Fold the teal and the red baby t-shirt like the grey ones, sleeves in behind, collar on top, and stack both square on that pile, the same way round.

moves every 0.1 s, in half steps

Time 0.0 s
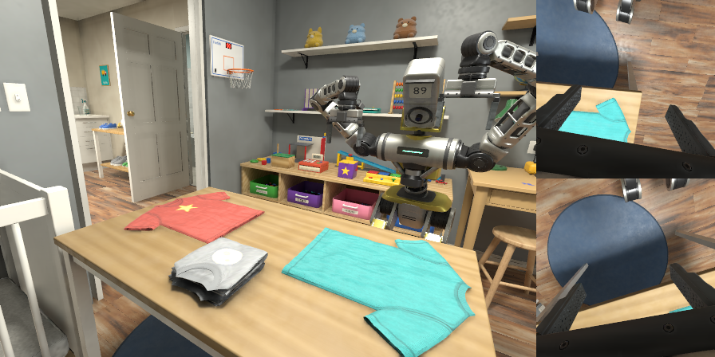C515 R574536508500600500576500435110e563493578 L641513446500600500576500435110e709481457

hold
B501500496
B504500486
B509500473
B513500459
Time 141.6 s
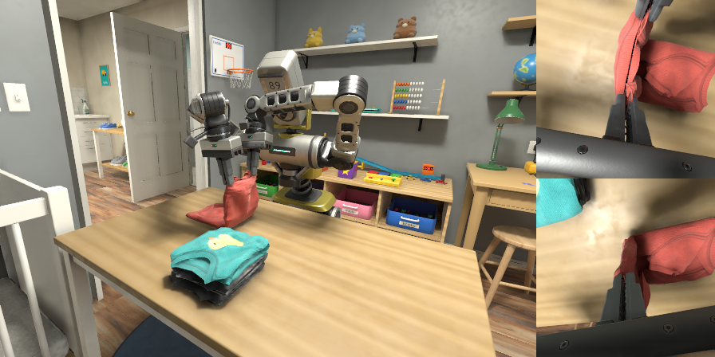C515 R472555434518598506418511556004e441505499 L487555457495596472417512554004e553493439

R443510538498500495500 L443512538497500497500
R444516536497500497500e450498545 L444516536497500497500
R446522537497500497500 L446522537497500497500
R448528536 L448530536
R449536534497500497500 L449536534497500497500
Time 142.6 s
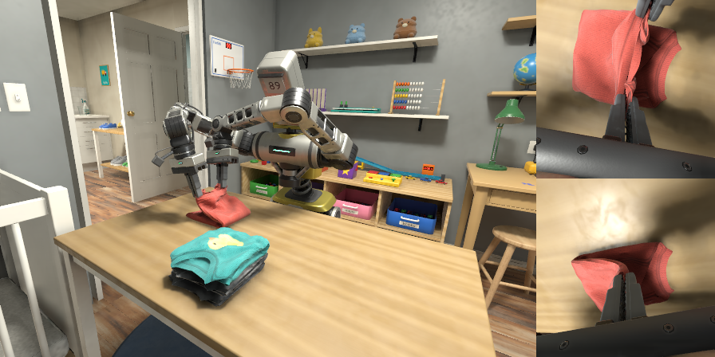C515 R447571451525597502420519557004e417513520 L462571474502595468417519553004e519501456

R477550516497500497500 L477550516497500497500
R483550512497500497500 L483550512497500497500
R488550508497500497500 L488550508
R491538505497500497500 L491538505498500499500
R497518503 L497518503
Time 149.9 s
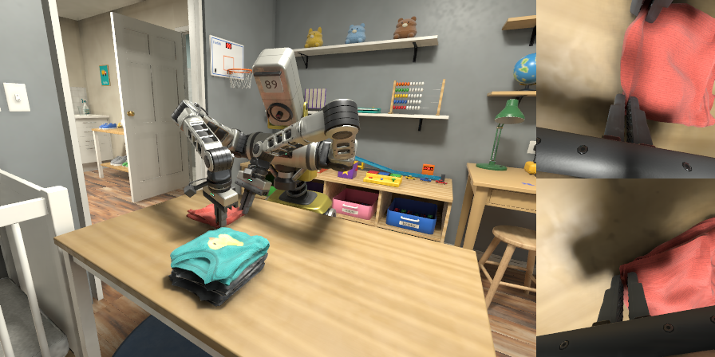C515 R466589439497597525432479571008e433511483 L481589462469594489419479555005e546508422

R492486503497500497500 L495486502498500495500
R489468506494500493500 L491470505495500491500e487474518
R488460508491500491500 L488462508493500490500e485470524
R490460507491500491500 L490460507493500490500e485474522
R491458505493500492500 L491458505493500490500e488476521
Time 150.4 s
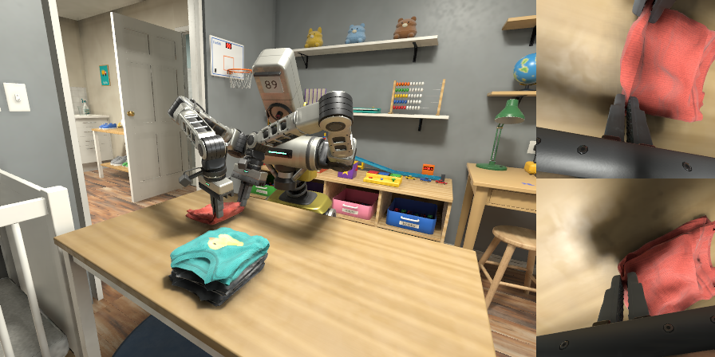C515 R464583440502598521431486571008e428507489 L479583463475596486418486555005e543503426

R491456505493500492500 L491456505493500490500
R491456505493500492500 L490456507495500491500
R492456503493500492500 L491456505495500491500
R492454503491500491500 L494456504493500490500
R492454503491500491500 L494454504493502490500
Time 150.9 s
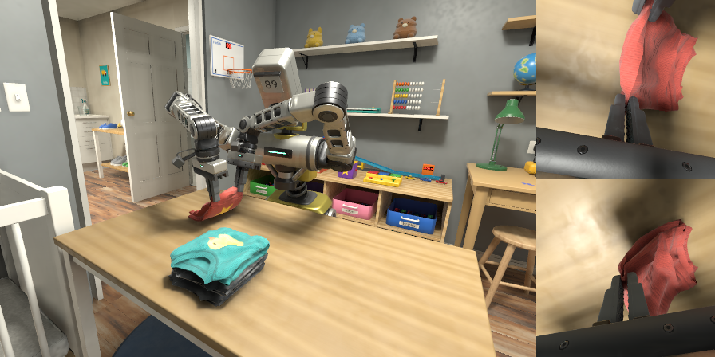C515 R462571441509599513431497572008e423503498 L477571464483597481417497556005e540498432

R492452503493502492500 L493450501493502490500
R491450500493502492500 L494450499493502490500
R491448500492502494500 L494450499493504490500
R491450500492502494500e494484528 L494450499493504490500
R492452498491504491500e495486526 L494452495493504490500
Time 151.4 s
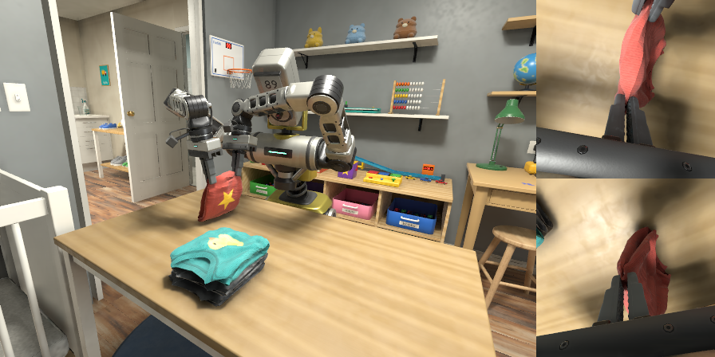C515 R459556442517598504432508573008e420500505 L475556464492596475419508558005e538493437

R491454496491504491500 L495454491492506490500
R493454492491504491500 L499454488492508490500
R494456489491508491500 L503454484491510491500
R496456485491512491500 L507456475491514491500
R497456479489514491500 L509458467492518490500
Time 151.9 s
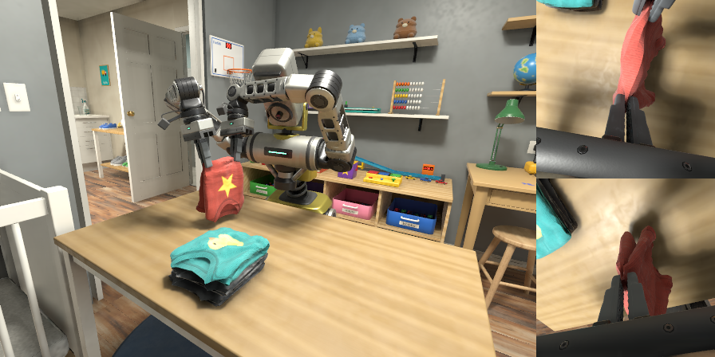C515 R457545440524597496437519575007e418498510 L475545461498595468425519563005e538490441

R498458475489516491500 L512460459490520489500
R498462471488516492500 L514462456489522491500
R499468469488518492500 L513466453489524491500
R498472466488520492500 L513470449489526491500e529488498
R497476463486520491500 L513476444487526490500e536482503
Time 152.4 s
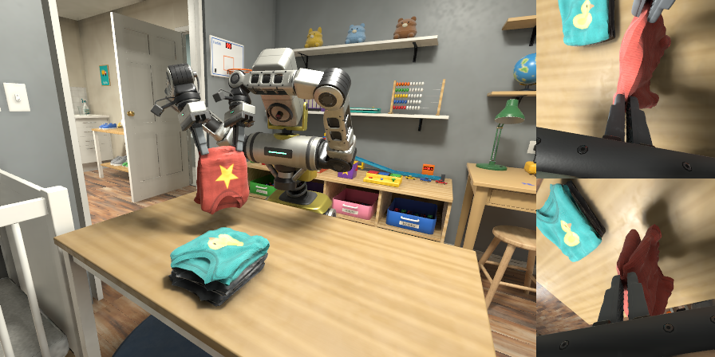C515 R457534432530593480453533582007e419496510 L479534448499591459443533575005e544488439

R499478460485520493500 L512478440486528491500e536492494
R499480455485524493500 L512480431485530493500e538504480
R498482451485526495500 L512484422487532494500e541512473
R498486446485526495500 L513486415485534493500
R499488445485526495500 L512486413485536493500
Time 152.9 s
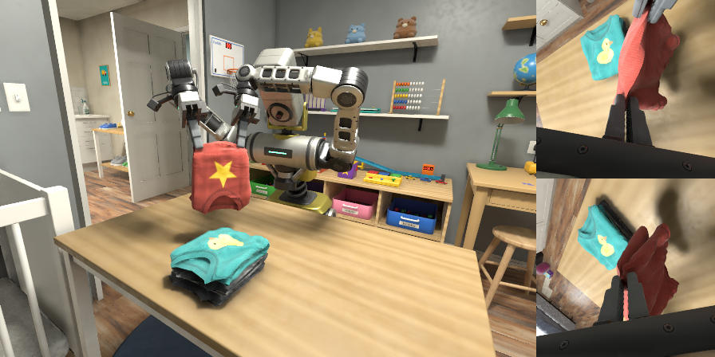C515 R456529419529587461474547584007e421495509 L482529429491586449469546583005e555489434

R500490443486526496500 L510490412485534495500
R502494444486526498500 L505494412486534498500
R501498441486526498500 L504498409486536498500
R501498441486524498500 L505500408486536498500
R502500439487524499500 L503500407487536500500
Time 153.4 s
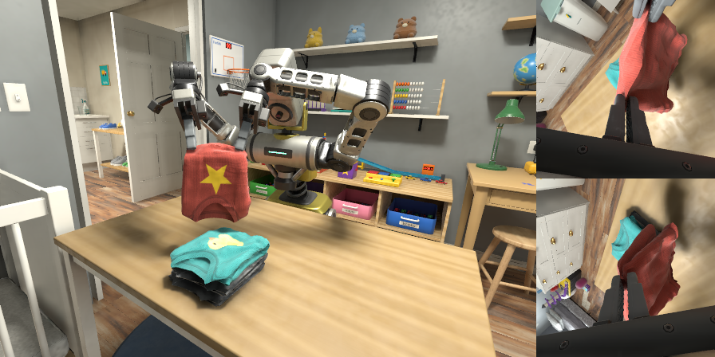C515 R456527404519581444495558581007e427494503 L484527404476579444497558582005e567497425

R502500437487524500500 L502498404487536500500
R505500436487524500500 L501500403488534501500
R502500439487524500500e546492468 L496500408488532503500
R500500443488522501500e546496468 L493500415488530503500
R497498448490520502500 L489498422490528502500
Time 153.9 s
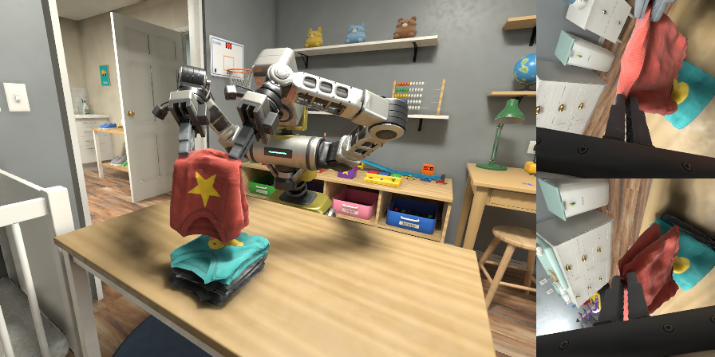C515 R457527387505574433512567574007e438493494 L483527379458572445520566572005e575508419

R493502453490518502500 L488500431492526503500
R491502456492516503500 L485502438492522503500
R492504459493514501500 L485504442492520503500
R493506462493514501500 L485506447492520503500
R493508464493512501500 L486506449494518504500
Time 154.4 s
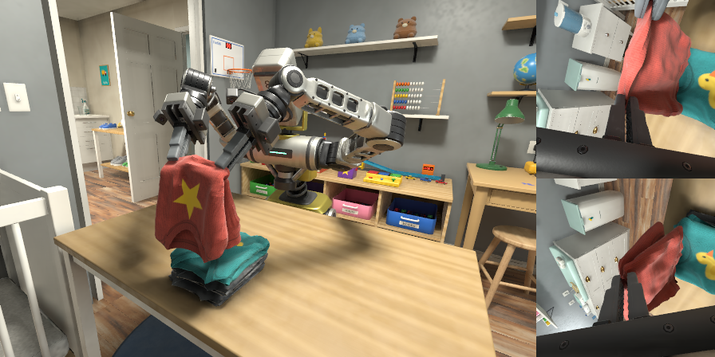C515 R455528376495569428520571567007e446496486 L480528364446568450532571563005e572515416

R492508465495510502500 L484508453494516504500
R488508468495510502500 L482510459495512502500
R488508473497510503500e512528475 L481510465497510503500
R492506483497506501500e503522484 L490504480497506501500
hold
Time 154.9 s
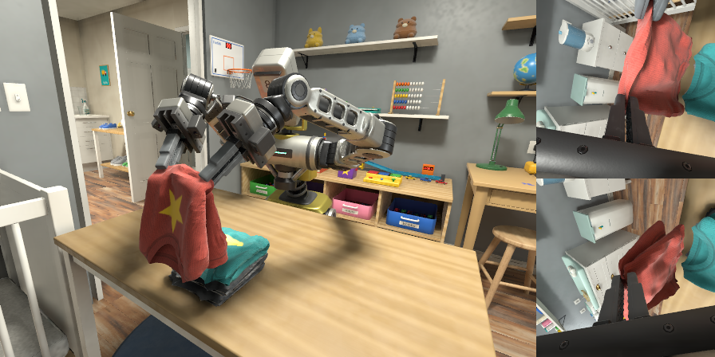C515 R452530368487566426525574562007e450503479 L475531352438565455537574556005e566519414

hold
hold
hold
L500500500
hold
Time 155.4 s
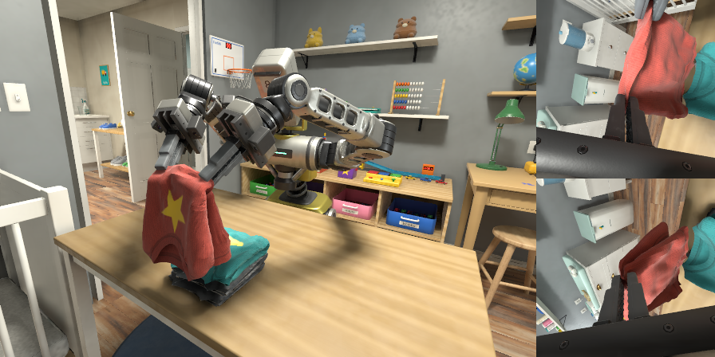C515 R452530368487566426525575562007e450503479 L475530352439565455537574555005e566519414

hold
hold
hold
hold
hold
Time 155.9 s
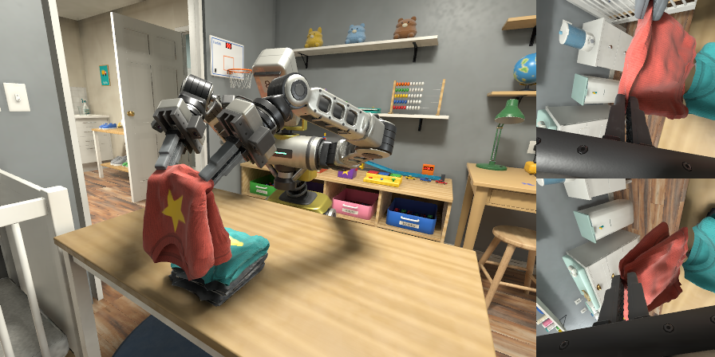C515 R452530368487566426525575562007e450503479 L475530352439565455537574555005e566519414

hold
hold
hold
hold
hold
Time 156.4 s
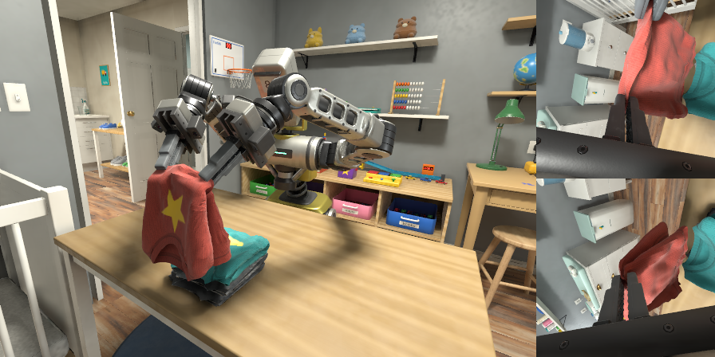C515 R452530368487566426525575562007e450503479 L475530352439565455537574555005e566519414

R498502499 L498502499
R494516493 L493516492
R489530486497500501500 L489532486497500501500
R490538484 L490538484
R493534490 L493534490
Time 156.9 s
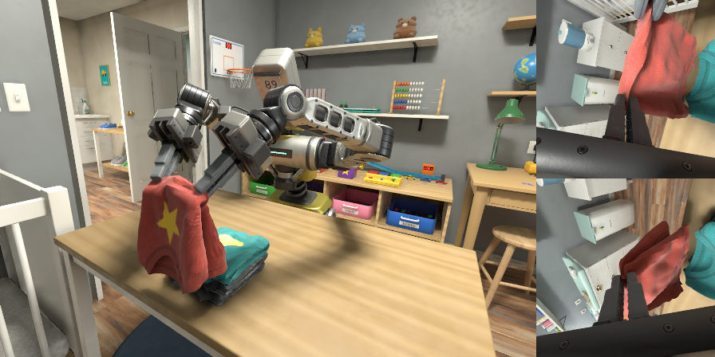C515 R450536365487565425525575561007e449506478 L473536350438564454537575555005e565522413

R497526497 L495526496499502502500
R498522499 L498522499
R504518506 L504516506500500500500
R509514513503500499500e486496507 L509514513503500497500
R514508522505500498500 L517512521503500497500
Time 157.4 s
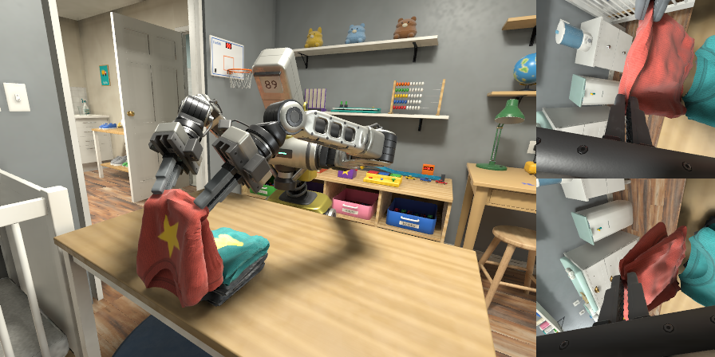C515 R451541366487565426525575561007e447506478 L473541351438564455537575555005e567524412

R517510525508500497500 L519510526504500495500
R518510528508500497500 L521510527506500496500
R520512529508500497500 L518510528506500496500
R518514528508500497500 L518514528
R520514529509500495500 L520514529503500497500
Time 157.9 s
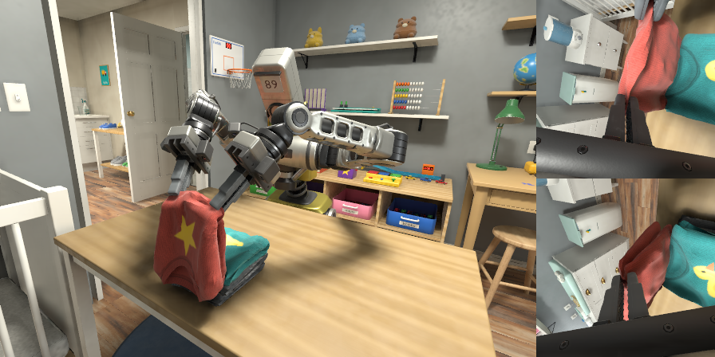C515 R455544373488570430526570566007e446502482 L478544357440568457539571558005e574524413

R519514531509500495500 L522516530506500496500
R521516532508500497500 L521516532
R521518532508500497500 L521518532503500497500
R522520530508500497500 L522520530503502497500
R521524532508500497500 L522524530503502497500
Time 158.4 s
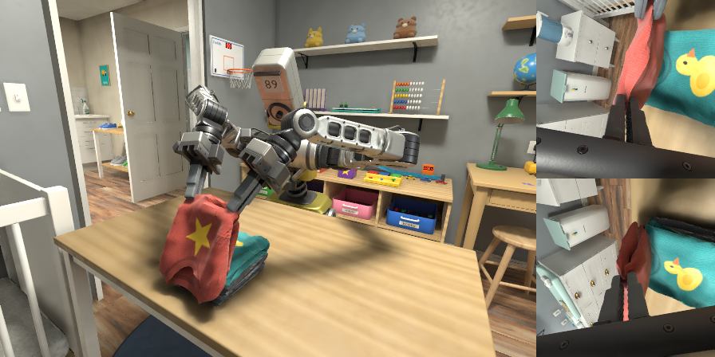C515 R461549382491576436529564572007e445498485 L484549366442571460541568561005e582525414

R521526532508500497500 L521526532503500497500
R521526532508500497500 L519526531503500497500e525500507
R520528529508500497500 L519528531
R518528528508500497500 L520528529503500499500
R519528526508500497500 L519528526
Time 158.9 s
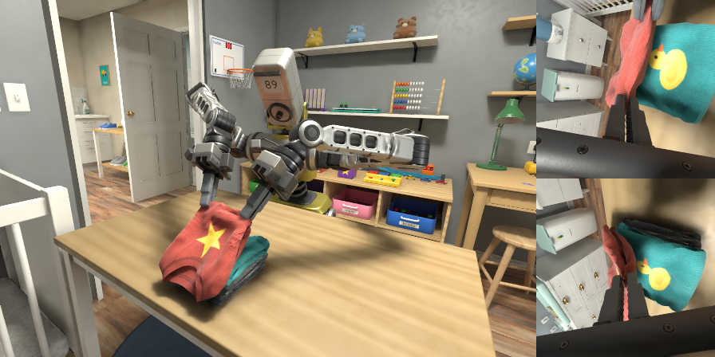C515 R467556390493581441531558576007e444496487 L490556375443573462542566562005e590527415

R517528525508500497500 L517528525503500497500
R515528525508500497500 L515530525
R514528522506500496500 L514528522
R513526519505500498500 L513526519
R511524518505500498500 L512522517
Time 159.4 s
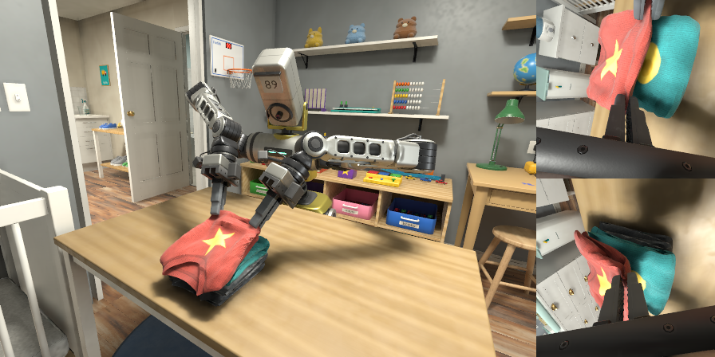C515 R471564396495584446532552579007e444496488 L494564381444574463543565563005e595530417

R510520516 L510520516
R509518513503500499500 L509518513
R508516512 L508518512
R507516510 L507516510
R505512509 L506512507
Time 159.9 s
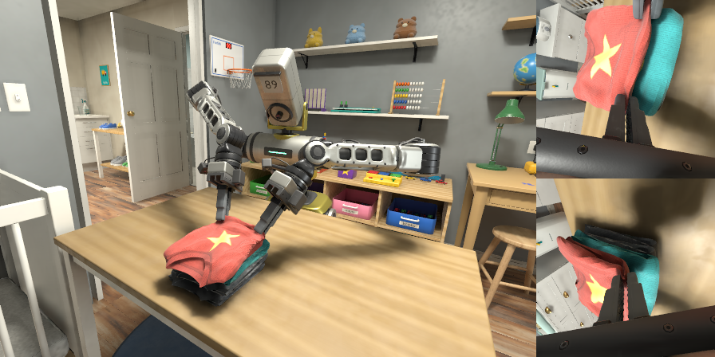C515 R473569399496585448532550580007e445495488 L496569384444574463543565563005e598532418

R504508506
L501502503
hold
hold
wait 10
R503504503 L503504503
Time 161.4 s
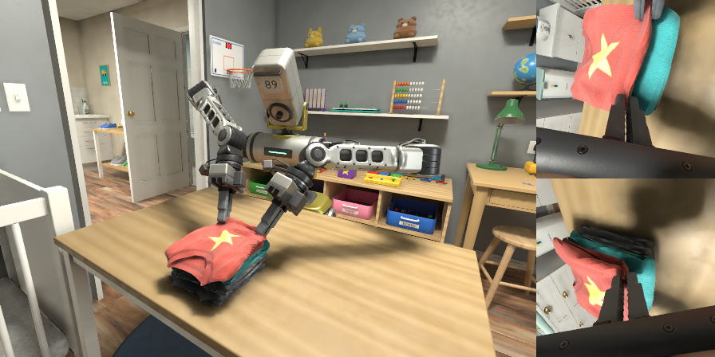C515 R474570400496585448532550580007e445495488 L497570385444574463543565563005e598532418

R503506508 L503508508
R504508511 L505508509
R504508511 L505508509
R507508510 L506508511
R507508510 L505508509
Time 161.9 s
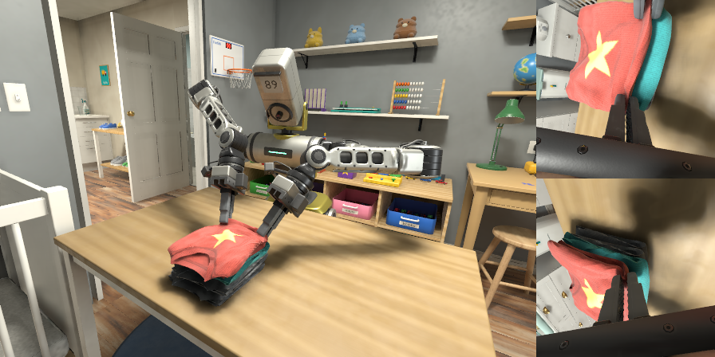C515 R475572403496585448532551580007e446494488 L498572387444574463543565563005e600533418

L504504506
hold
hold
hold
hold
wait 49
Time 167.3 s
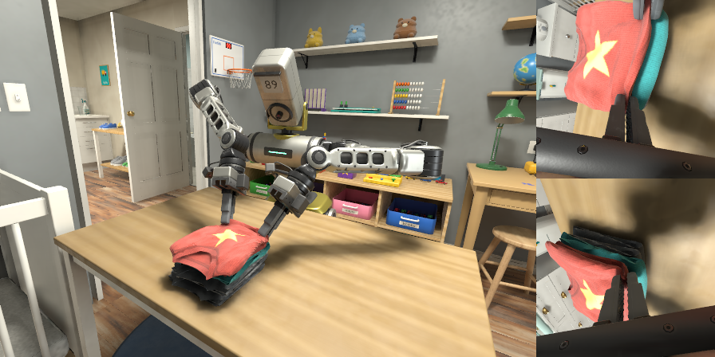C515 R475572403496585448532550580007e446493488 L498572388444574463543565563005e600533419

R501498503501500498504 L500498500500500500510
R501496503501500498515 L501496503500500500518
R501494503500500500500 L501494503
R503494503 L503494503
R510494516502500501500 L513492515
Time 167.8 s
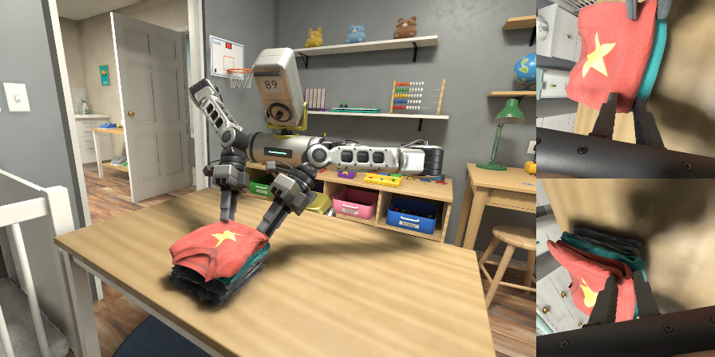C515 R476571404496585448533550580022e446493489 L499571389444574463543565563023e601533419

R519492531504500500500 L522492528
R522490539505500498500 L526492534
R519490540505500498500 L525492536501500498500
R501488545506494501500 L524488538504498495500e518490513
R482482553508490502508 L524482540507498490508e509480509
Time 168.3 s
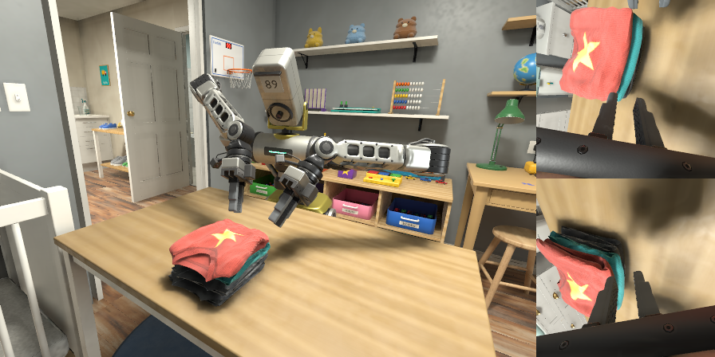C515 R480568414497588452531546583022e446488494 L505568397445575463543563564023e607533423

R471480557510488502500 L523480541509496486500
R470480556511486505520 L524480540509496486520
R471480557511486505500 L522480539508496488500
R471480557511488505520 L522482539508496488520
R470480556511488505500 L522480539508496488500
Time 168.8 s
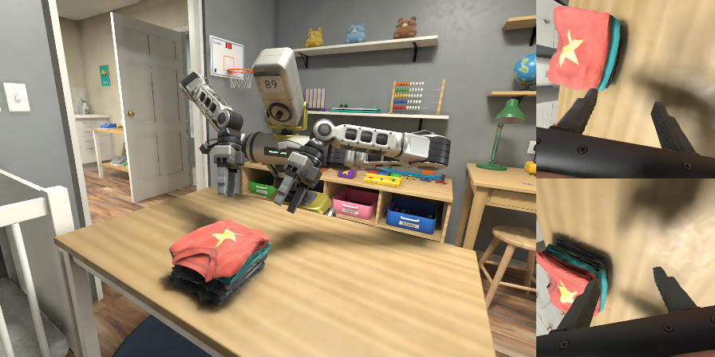C515 R471562431499592461518539590070e434486506 L512563409456584467548552571071e607528424

R470480555511488505520 L524480540510496487520
R471480557512488503500 L524480540510496487500
R471480557512486503520 L524480540508496488520
R470480556509486504500 L524480540508496488500
R470480555509488504500 L524480540508498488500
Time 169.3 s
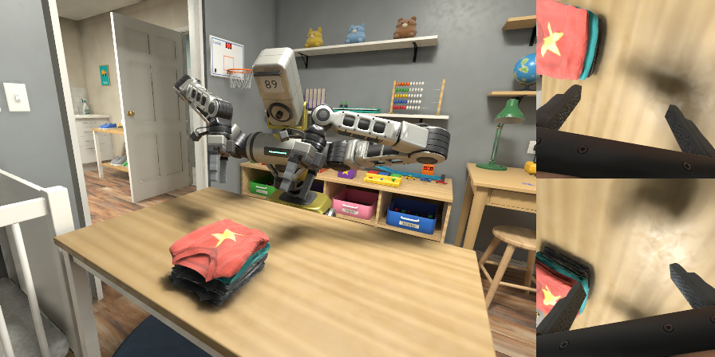C515 R463557446500595469505531595110e424487519 L519557420467590473550541576110e606524424

R471480557511488505500 L524480540508498488500e495476506
R473482554511488505500 L520480538508496488500
R482488534 L513488524
hold
L501500498501500498500
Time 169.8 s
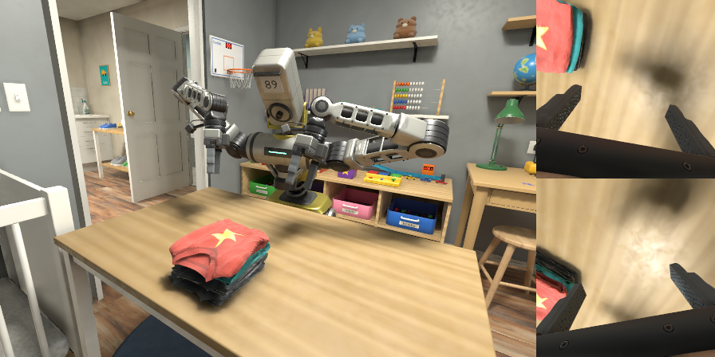C515 R459554455500597475498525597110e419489528 L522554426473593476551535578110e606520425

hold
hold
hold
hold
hold
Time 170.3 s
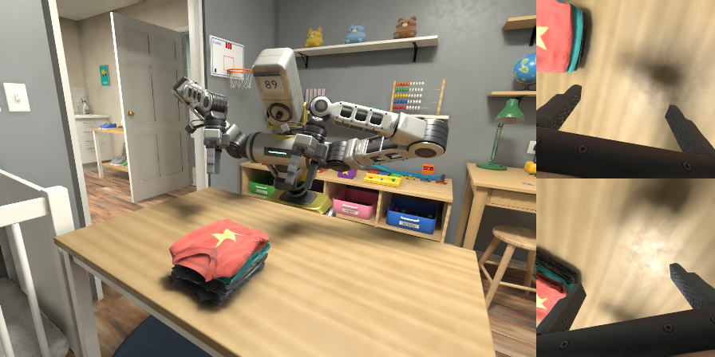C515 R459554455500597475499525597110e420489528 L522554426474594476552534579110e605519425

hold
hold
hold
hold
hold
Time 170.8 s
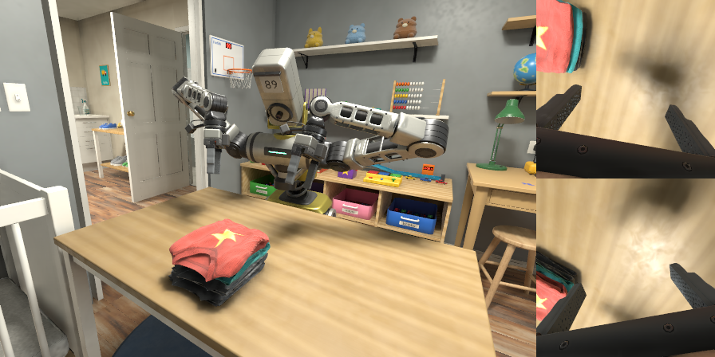C515 R459554455500597475499525597110e420489528 L522554426474594476552534579110e605519425

done
